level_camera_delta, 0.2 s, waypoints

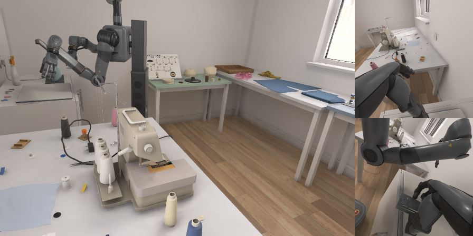R -766 363 1739, 1 100 0, -3 0 -100, 23, tips 17 19 108, 26 72 109, 6 44 70, -13 41 62. L -787 327 1367, -41 89 -22, -61 -8 79, 96, tips 17 13 122, 29 -106 123, 6 -107 125, -18 -107 121. Base. Camera 1312, 2 38 92, 100 -6 0

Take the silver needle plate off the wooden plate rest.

R500499499500500500485t501504499i500497499m500500500r500500500 L501500499500500500500 B501500497
